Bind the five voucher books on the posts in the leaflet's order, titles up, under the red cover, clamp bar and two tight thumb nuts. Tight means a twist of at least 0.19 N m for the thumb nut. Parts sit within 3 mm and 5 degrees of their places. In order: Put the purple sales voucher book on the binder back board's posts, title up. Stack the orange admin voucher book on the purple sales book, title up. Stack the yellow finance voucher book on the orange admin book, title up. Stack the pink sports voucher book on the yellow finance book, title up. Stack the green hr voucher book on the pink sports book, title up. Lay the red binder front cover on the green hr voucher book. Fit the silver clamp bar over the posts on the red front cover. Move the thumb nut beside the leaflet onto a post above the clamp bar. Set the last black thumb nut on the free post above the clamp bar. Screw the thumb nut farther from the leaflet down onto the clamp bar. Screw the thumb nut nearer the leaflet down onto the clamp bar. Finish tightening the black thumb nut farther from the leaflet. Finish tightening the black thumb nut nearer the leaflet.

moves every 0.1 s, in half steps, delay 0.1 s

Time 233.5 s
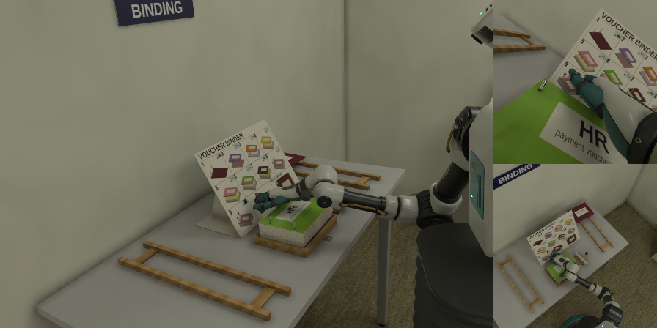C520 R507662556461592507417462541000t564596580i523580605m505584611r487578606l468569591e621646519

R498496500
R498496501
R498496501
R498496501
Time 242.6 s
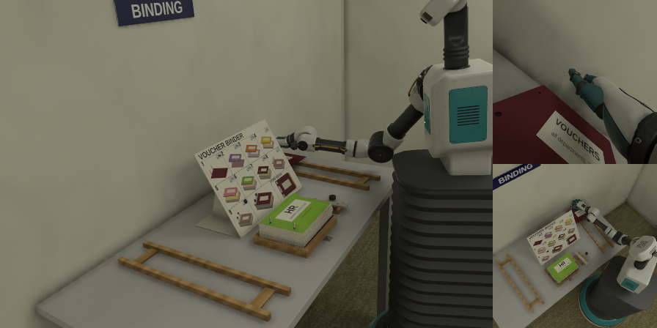C520 R508664699448583521423444531000t564596580i523580605m505584611r487578606l468569591e620640641

R502498499
hold
hold
hold
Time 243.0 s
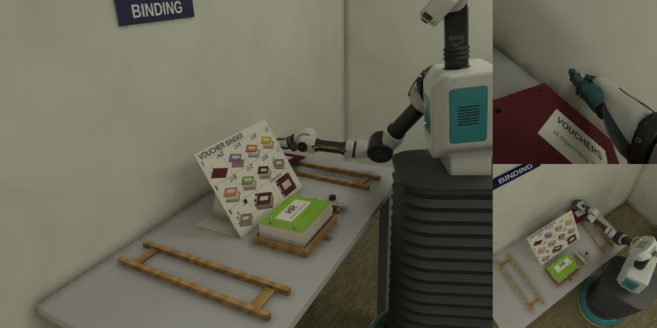C520 R508665700448583521423444531000t564596580i523580605m505584611r487578606l468569591e620640641

hold
hold
R503492497
hold
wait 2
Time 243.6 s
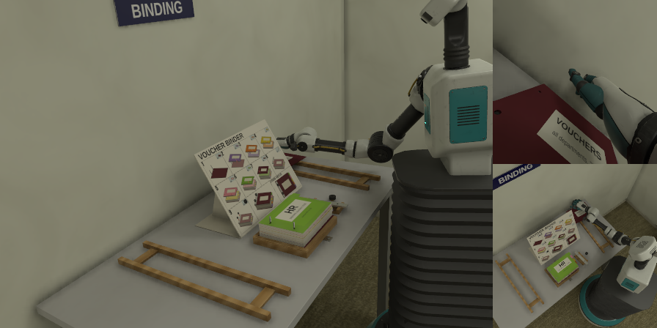C520 R508664700448583521423444531000t564596580i523580605m505584611r487578606l468569591e620640641

R500506502
R497518503500502500500
R495530505500502502500
R495538505501502502500
R497538503
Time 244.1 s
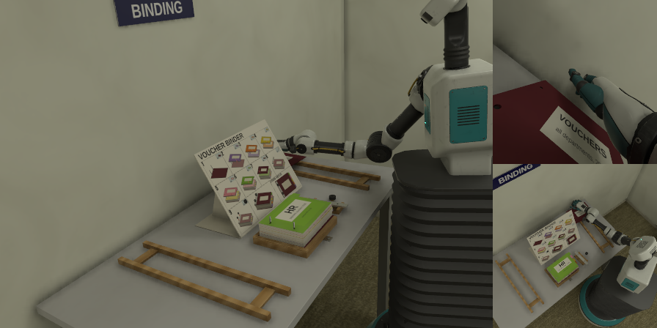C520 R507668701448583522424444532000t564596580i523580605m505584611r487578606l468569591e618640640

R502532499502500499500
R505520497506498493500
R505512497506498491500i500487493m500486492r501486492l501489493
R501502496503496495500
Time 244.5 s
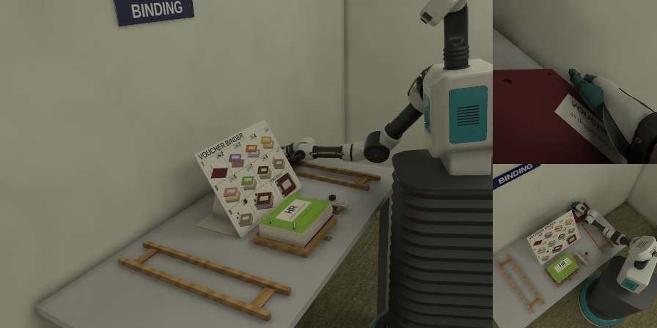C520 R507676701449583523423444531000t564596580i523580605m505584611r487578606l468569591e616639639

R499498496503496497500i500492495m500490495r501491494l500499499
R499494498502496499500t499500500i500497498m500496498r500497498l501498498
R499496498500496500500t497501500i500496497m500496497r500497497
R499496498500494502500t496502499m500495496r500496497l501497498
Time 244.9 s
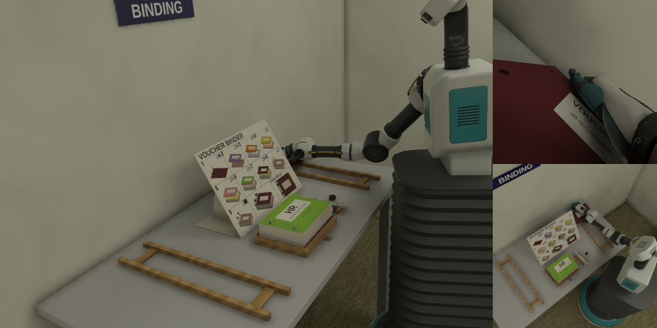C520 R507677701451584524420446527000t564596580i523568598m505570603r488565598l469561587e615639639

R497498495500494500500t495503499i500495496m500495496r500496496l500497498
R499498496500496500500t495503499i500495496m500495496r500496496l500497497
R499498496500496500500t495502499i500496496m500496496r500496496
R501498494496496501500i500496495m500495495r500496496l500497497
